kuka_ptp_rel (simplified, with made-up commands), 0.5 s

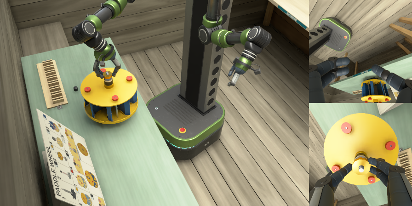R joints -25 61 33 38 -110 71, 650 119 242, 0 0 -100, 79 -61 0, 35, tips 0 -26 146, 12 26 147, -12 26 147. L joints 80 -8 131 43 -102 155, 234 479 202, 18 -30 -94, 87 50 0, 45, tips 0 32 129, 12 -30 130, -12 -31 131. Torso joints 669. Base. Camera 1231 1142 1230, -45 -54 -71, -76 64 -1

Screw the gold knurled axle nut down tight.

R: PTP_REL {A1 0.76, A2 -7.69, A3 14.99, A4 3.38, A5 7.21, A6 21.17}
R: GRIP(17.5)
R: SET_thumb({thumb_x 0.0, thumb_y 10.9, thumb_z -2.5})
R: SET_index({index_x 0.0, index_y -4.6, index_z -2.1})
R: SET_middle({middle_x 0.0, middle_y -8.0, middle_z -2.9})
L: GRIP(45.6)
